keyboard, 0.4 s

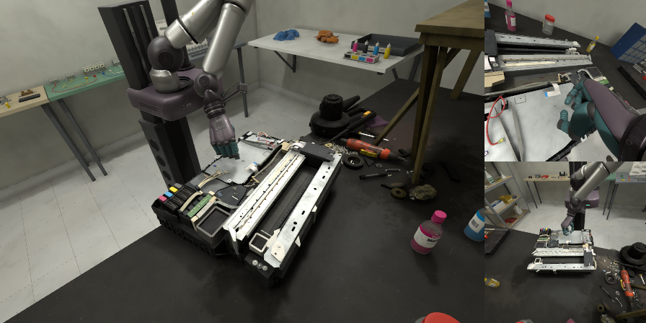R -68 473 618, 22 98 0, 12 -2 -99, 5, tips 18 33 106, 18 61 108, 7 43 74, -10 40 66, -22 39 60. Base. Camera 583, -7 63 78, 99 11 0

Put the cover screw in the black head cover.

> a2 f7 s2 k1 e15 l2
